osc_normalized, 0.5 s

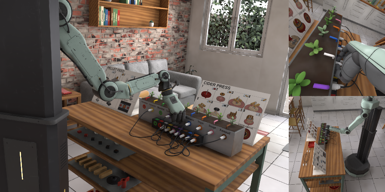R 474 -493 935, 26 -4 -96, -73 -67 -17, 0, tips 20 42 128, 25 67 130, 8 54 76, -14 52 67. Base. Camera -909 -567 1468, 94 18 -28, 20 -98 5

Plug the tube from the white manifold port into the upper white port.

[-0.054, 0.034, -0.005, -0.010, 0.004, 0.119, 1.00, 0.000, 0.000, 0.000, 0.000, 0.000, 0.000, 0.000, 0.000, 0.000, 0.000, 0.000, 0.000, 0.000, 0.000, 0.000]
